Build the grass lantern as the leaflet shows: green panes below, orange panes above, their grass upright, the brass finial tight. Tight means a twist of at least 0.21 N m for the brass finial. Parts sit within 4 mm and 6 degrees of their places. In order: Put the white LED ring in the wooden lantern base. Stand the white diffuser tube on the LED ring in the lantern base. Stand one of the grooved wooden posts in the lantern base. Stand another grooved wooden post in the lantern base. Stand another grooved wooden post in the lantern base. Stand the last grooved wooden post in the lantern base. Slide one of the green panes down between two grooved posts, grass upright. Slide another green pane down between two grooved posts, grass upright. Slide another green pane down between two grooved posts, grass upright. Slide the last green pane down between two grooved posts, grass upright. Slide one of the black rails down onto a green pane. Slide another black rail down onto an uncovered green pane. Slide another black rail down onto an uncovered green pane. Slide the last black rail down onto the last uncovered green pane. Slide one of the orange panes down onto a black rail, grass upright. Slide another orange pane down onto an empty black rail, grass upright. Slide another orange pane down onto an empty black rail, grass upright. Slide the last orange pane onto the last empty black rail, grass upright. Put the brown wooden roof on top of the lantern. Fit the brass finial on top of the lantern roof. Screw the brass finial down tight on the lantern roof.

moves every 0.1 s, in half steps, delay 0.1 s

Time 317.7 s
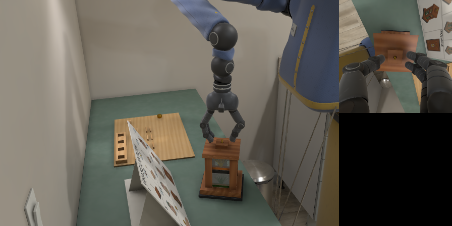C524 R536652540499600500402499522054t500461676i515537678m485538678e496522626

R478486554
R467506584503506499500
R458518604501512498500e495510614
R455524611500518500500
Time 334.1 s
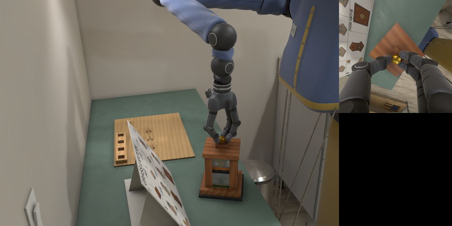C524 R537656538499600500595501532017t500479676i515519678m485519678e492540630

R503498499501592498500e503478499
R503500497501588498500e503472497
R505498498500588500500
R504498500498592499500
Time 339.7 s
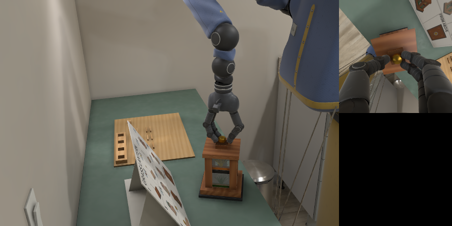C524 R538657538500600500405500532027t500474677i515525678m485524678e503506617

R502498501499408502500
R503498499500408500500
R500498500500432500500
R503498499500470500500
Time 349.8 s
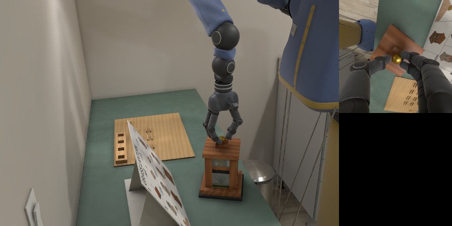C524 R538656539500600500406500467020t500478676i515521679m485521678e505500615

Rt500501500i500497499m500498499
Rt500504498i500495498m500496498
Rt500506497i500492497m500493497
Rt500508497i500491497m500492498
R503498499500512500500
R503498497498548499500
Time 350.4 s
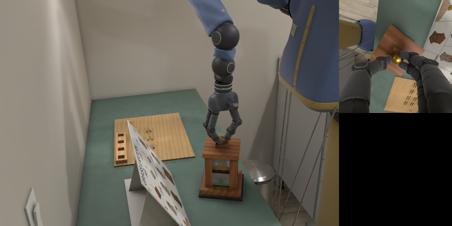C524 R538656539500600500404500470017t500480676i515520678m485520678e505501615

R503498497498580499500m500493498
R503500497500590500500i500493498e486526511
R503500497500592500500
R503498497500594500500
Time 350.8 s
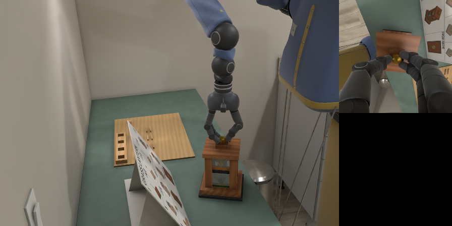C524 R538656538500600500406500535017t500480676i515520678m485520678e502506618

R503500497500594500500e488526512
R503500499500592500500
R503500499500592500500
R503500499500594500500
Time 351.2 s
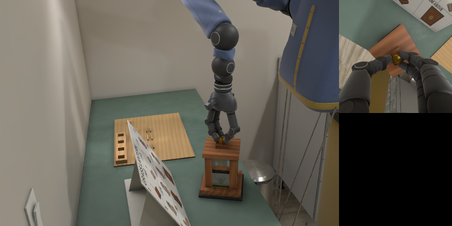C524 R538656538500600500452500588017t500480676i515519678m485519678e500512621

R503500499501594498500e489526510
R503500499501594498500
R503500499500592500500
R503500499500592500500
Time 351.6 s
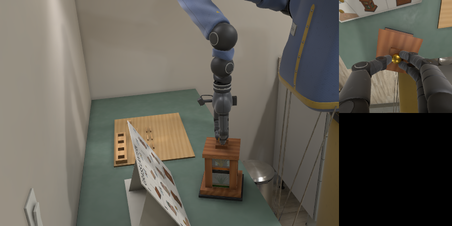C524 R537656538500600500522500597017t500480676i515519678m485519678e497518623

R503500499500594500500e491526509
R504500500500594500500
R504500500501592498500
R503500499501592498500e493526510
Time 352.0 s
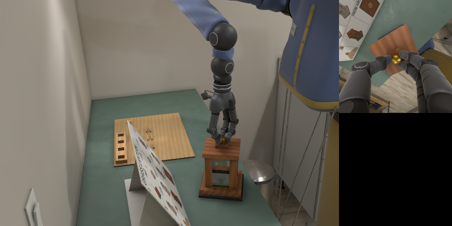C524 R537656538500600500581500558017t500479676i515518678m485519678e496523626

R503500499500594500500
R504500500500594500500
R504500500501592498500e492526512
R504502502501592498500
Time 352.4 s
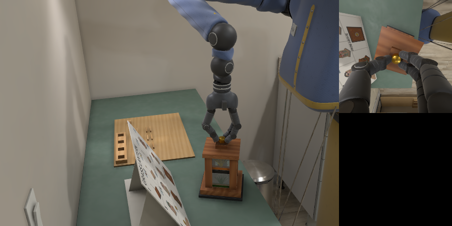C524 R537656539500600500599500490017t500479676i515518678m485519678e494528628

R504502500500592500500
R504500500500592500500e493524510
R504500500500594500500
R504502500500594500500
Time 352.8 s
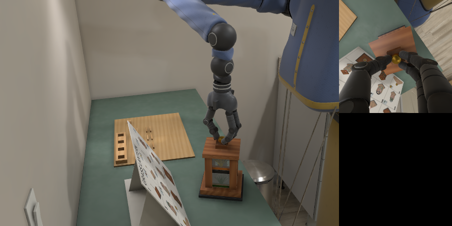C524 R537656539499600500568501427017t500479676i515518678m485519678e493533629

R504502500499592497500e496522514
R504500500499592497500
R504500500500592500500
R504502500500592500500
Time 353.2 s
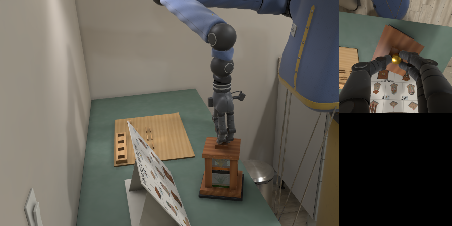C524 R537656539500600500503500400017t500480676i515519678m485519678e492538630

R504502500500594500500
R503500499500594500500e497518507
R503502497500586500500
R503502499500552500500
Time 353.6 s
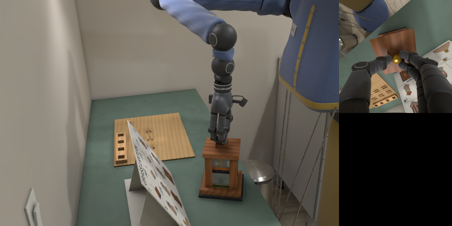C524 R538656539500600500438500422017t500480676i515519678m485519678e492542631

R503500499500518500500
hold
hold
R503498499500500500500
hold
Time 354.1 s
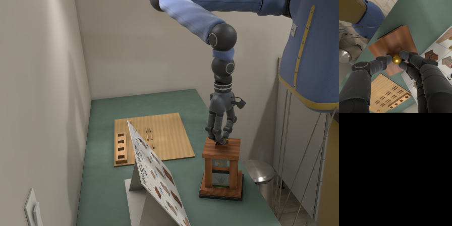C524 R538656539500600500431500428017t500480676i515519678m485519678e492543631

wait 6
Ri500494498m500494498
Rt500503499i500497499m500497499
Rt500499500i500501500m500501500
Rt500498500i500502500m500502500
Rt500497500i500503500m500503500
Rt500496500i500503500m500503500
Rt500497500
Rt500499500i500502500
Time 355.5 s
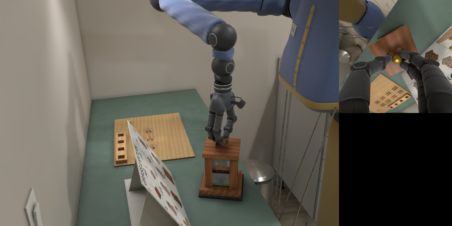C524 R538656539500600500431500427026t500475676i515523678m485524678e492543631

Rm500501500
R503498497500478500500t500499500e505462498
R501500498500446500500e510440493
R501500498500428500500
R500498500499418502500
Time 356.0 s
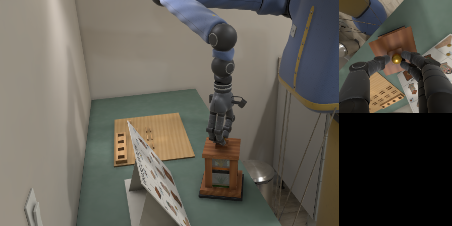C524 R538657539500600500453500411027t500475676i515524678m485524678e493534629

R500498500499412502500e504478502
R499498497502408501500
R500498496502406501500
R502498496502408501500e503482499
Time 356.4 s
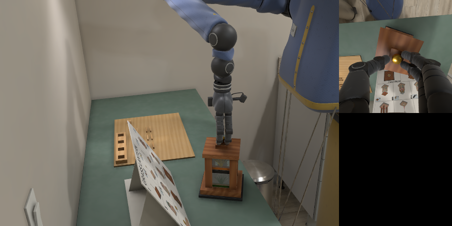C524 R537657539500600500520500402028t500474676i515524678m485524678e494530628

R503498497500408500500
R502498496500408500500e505480498
R501498498502408501500
R502498496502406501500
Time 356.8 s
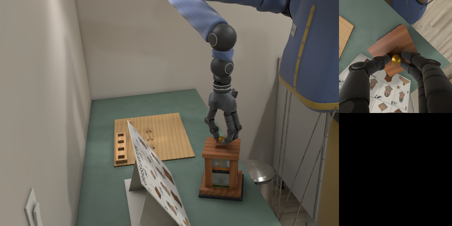C524 R537657539500600500580500440028t500474676i515525678m485524678e495525626

R502498495500406500500e507478494
R502498496499408502500
R503498497499408502500
R504498495500408500500e508478492
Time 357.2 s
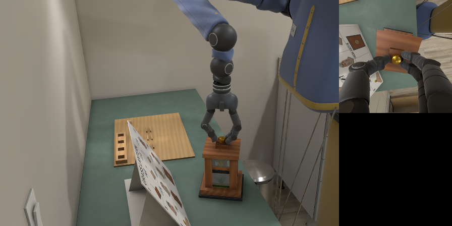C524 R537657538499600500600501508028t500474676i515525678m485524678e497520624

R504498495502408501500
R503498497502410501500e503488497
R503498497500414500500e498504505
R503496499500414500500
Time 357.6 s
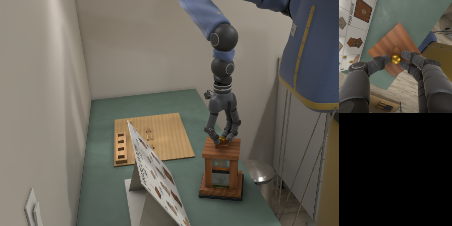C524 R537657538500600500571500571028t500474676i515525678m485524678e498516622

R505498498500410500500
R505498498499408502500e510478491
R505498498499408502500
R505498498502408501500
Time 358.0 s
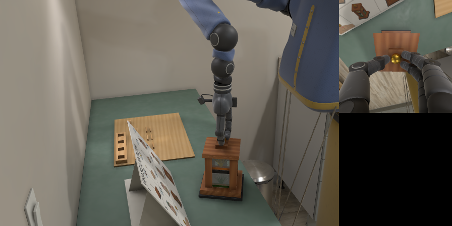C524 R538657538500600500500500600028t500474676i515525678m485524678e500511620

R503498497502408501500e509478489
R503498499500408500500
R504498500500408500500e511476494
R503496499500408500500
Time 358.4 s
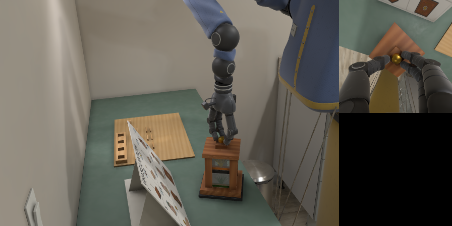C524 R538657538500600500434500575028t500474676i515525678m485524678e503506617

R503496499500408500500
R502498501500408500500e513474490
R503498499500408500500
R503498499502406501500
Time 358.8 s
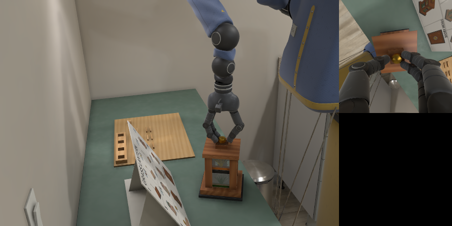C524 R538656538500600500402500522028t500474676i515525678m485524678e506500614

R502498501501408503500
R502498501500436500500
hold
R501498498500496500500
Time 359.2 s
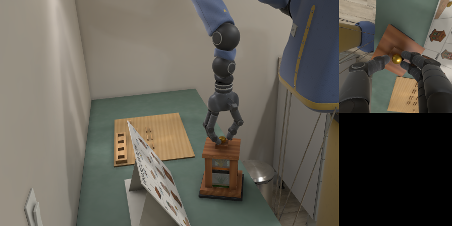C524 R538656539500600500406500467028t500474676i515525678m485524678e508497613

hold
R503498497t500501501i500497500m500498500
Rt500504501i500494500m500494500
hold
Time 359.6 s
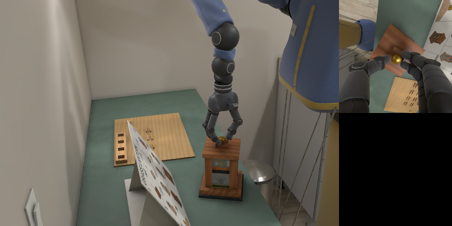C524 R538656539500600500406500467025t500475677i515522678m485523678e508497613

Rt500506500i500494500m500494500
Rt500506499i500500499m500500499
Rt500502499i500497499m500498499
Rt500504498i500495498m500495498
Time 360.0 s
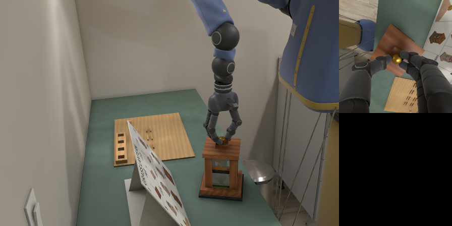C524 R538656539500600500406500467019t500479677i515521679m485521678e508497613

Rt500507497i500491497m500491497
Rt500509497i500490497m500490497
R503498497500528500500e496506505
R503498497500568500500m500492498
R503498497500588500500
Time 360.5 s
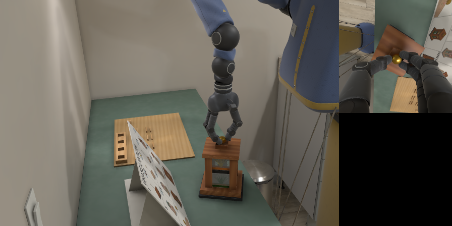C524 R538657538500600500400500491017t500480677i515520678m485520678e507498613

R503498497500592500500e484526517
R503498497500594500500
R503498497500594500500
R503498499500592500500e484526517
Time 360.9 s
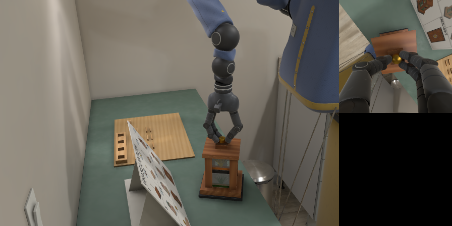C524 R538657538500600500419500559017t500480677i515520678m485519678e504504617

R503498499500592500500
R503498499500594500500
R503498499500594500500e486528516
R503498499500592500500
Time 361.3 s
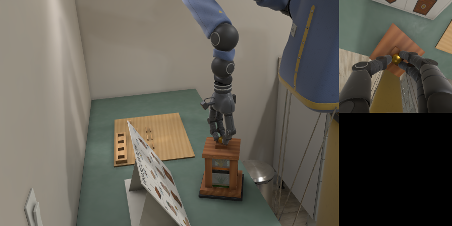C524 R537657538500600500478500598017t500479677i515519678m485519678e501510619

R503498499500592500500e489524515
R503498499500594500500
R503498499500594500500
R503498499500592500500e489524515
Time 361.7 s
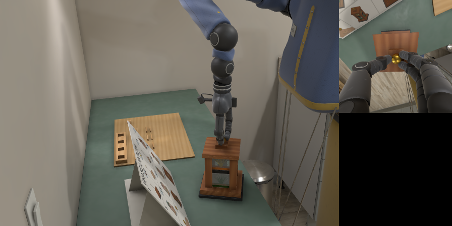C524 R537657538500600500548500588017t500479677i515519678m485519678e498516622

R503498499500592500500
R503498499500592500500
R502498501500594500500i500494498e489526515
R504498500500594500500
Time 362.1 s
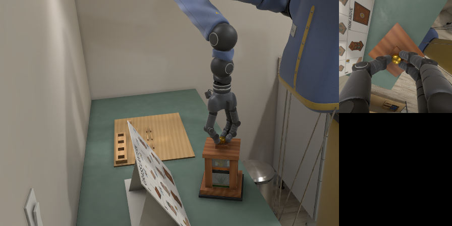C524 R537657538499600500597501525017t500479677i515519678m485519678e497521625

R504498500501592498500e492522514
R502498501499592497500
R504496502500592500500
R504496500500592500500
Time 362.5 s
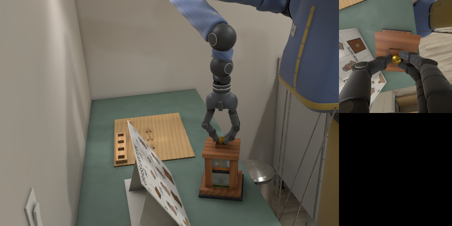C524 R537656539500600500593500464017t500479677i515519678m485519678e495526627

R504498500500592500500e493522510
R504498500500594500500
R504498500500594500500e493524510
R504496500499592497500
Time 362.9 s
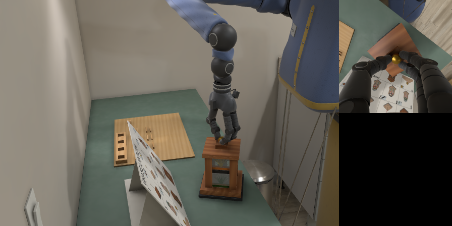C524 R537657539499600500538500407017t500479677i515519678m485519679e494531628

R504498500498592499500e495522511
R504498500500592500500
R505496498500592500500
R505496498500594500500e496518509
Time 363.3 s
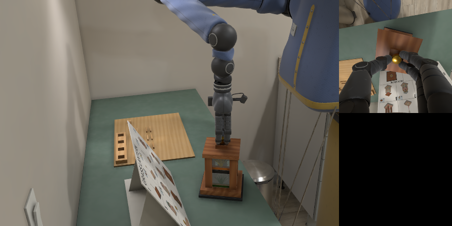C524 R537657539499600500476500403017t500480677i515519678m485519679e493536630

R503498499498594499500
R503496499498572499500
R503496499500532500500
hold
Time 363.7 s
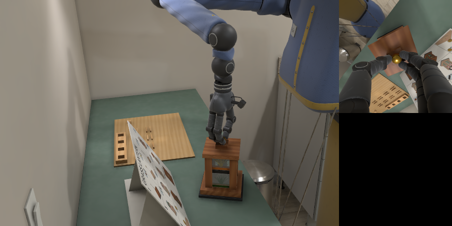C524 R538657539500600500432500427017t500480677i515520679m485519679e492540631

hold
R503496499500500500500t500507497i500494498m500494498
Rt500502499i500498499m500498499
Rt500499500i500501500m500501500
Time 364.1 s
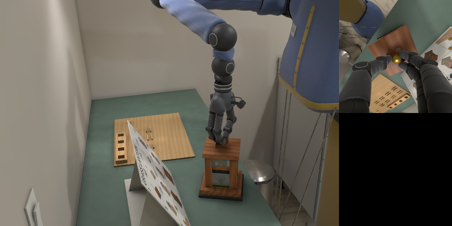C524 R538657539500600500432500427018t500479677i515520679m485520679e492540631

Rt500498500i500502500m500502500
Rt500497500i500503500m500503500
Rt500496500i500504500m500504500
Rt500496500i500504500
hold
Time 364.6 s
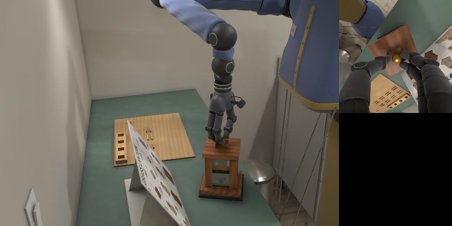C524 R538656539500600500432500427027t500475677i515524679m485524679e492539631

Ri500500499m500501499
Rm500500499
R503500499500494500500
R501500498502460501500e500490500
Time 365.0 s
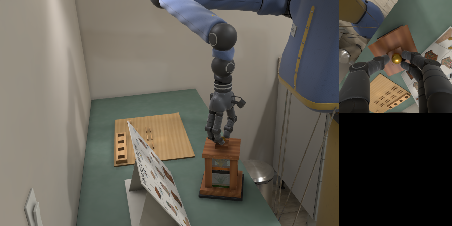C524 R538656539500600500433500425028t500474677i515524678m485524678e492540631

R501498498502424501500
R502496496502408501500e503478499
R502498496500406500500
R501498498500406500500e504480502
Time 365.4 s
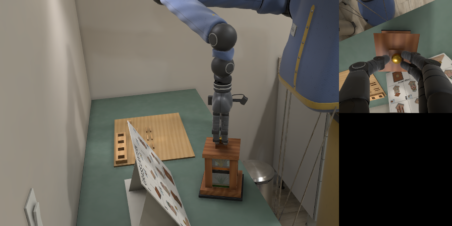C524 R537656539500600500492500400028t500474677i515524678m485524678e493535629

R501498498500406500500
R502498496499406502500
R502498496501406503500e504480495
R500498496502406501500
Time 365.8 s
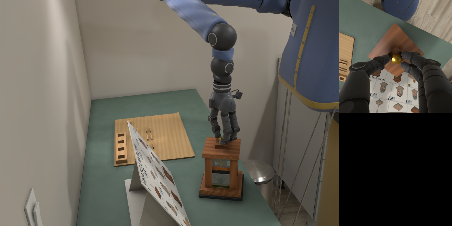C524 R537656539500600500561500421028t500474677i515524678m485524678e494530628

R502498496502406501500e504480495
R503498497500406500500
R502498496500406500500e506478496
R502498496502406501500
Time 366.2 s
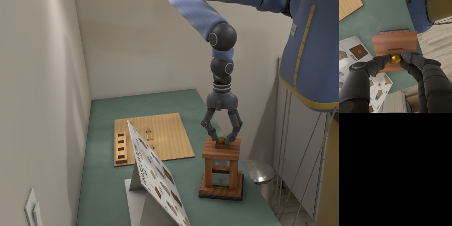C524 R537657539500600500598500482028t500474677i515524678m485524678e495525626

R504498495499406502500e508478492
R503498497499406502500
R503498497500406500500
R504498495502406501500e506480492
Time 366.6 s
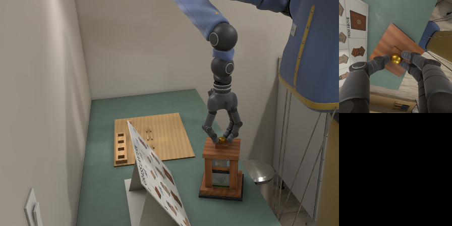C524 R537657538500600500580500560028t500474677i515524678m485524678e497520624

R504498495502406501500e509472489
R503498497500406500500
R505498498500408500500e508478497
R504496500500408500500
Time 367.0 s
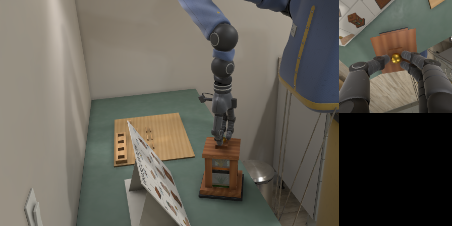C524 R537656538500600500520500598028t500474677i515524678m485524678e499514621

R503498497500406500500
R503498497499406502500e511476490
R504498500499406502500
R504498500502406501500
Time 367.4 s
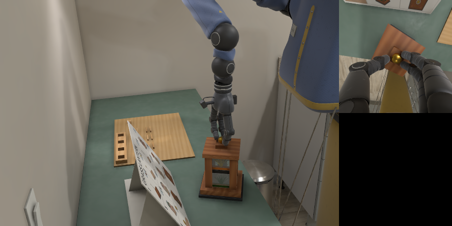C524 R538656538499600500457500590028t500474677i515524678m485524678e502508619

R503498499502406501500e511476490
R503498499500406500500
R504498500500406500500e512476492
R502498501500406500500
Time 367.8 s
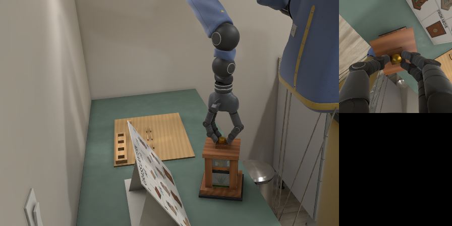C524 R538657538500600500408500538028t500474677i515524678m485524678e505502616

R502498501500406500500
R503498499500418500500e511480490
R503500499500456500500
R503502499500488500500
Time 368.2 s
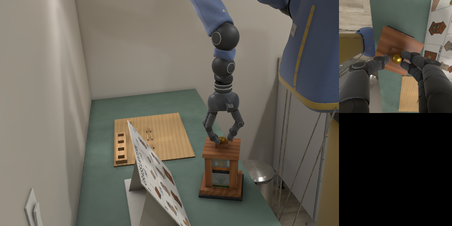C524 R538657539500600500401500483028t500474677i515524678m485524678e507498613

R501502498
hold
hold
Rt500502500i500499500m500499500
Rt500506500i500496500m500495500
